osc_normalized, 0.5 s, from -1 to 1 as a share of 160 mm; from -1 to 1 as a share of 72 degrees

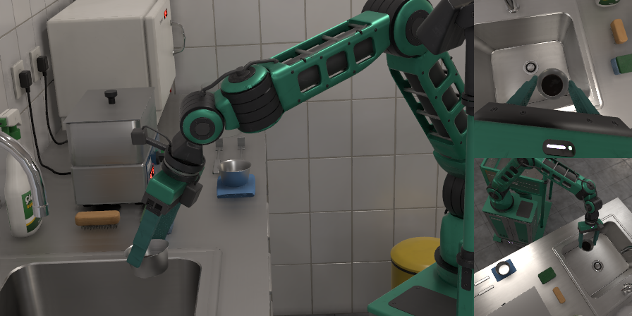R 525 603 96, 39 20 -90, 44 -90 -1, 80. Camera -515 1330 711, 69 -64 -34, -69 -72 -5

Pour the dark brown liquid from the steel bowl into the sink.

[0.005, 0.076, -0.071, -0.061, 0.257, -0.107, -0.10]
